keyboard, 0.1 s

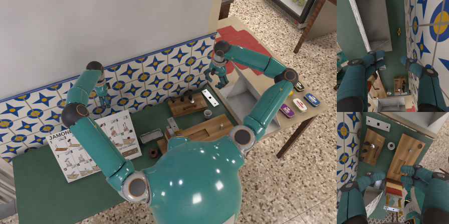R 228 989 868, -1 100 0, 74 1 -67, 29, tips 0 -23 129, 12 23 131, -12 22 130. L -328 1033 787, 0 100 -1, -21 1 98, 32, tips 0 25 145, 12 -24 146, -12 -25 146. Base. Camera 1336, -1 82 57, 100 1 0

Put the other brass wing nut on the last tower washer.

R> x1 L> a15 f16 w7 x1
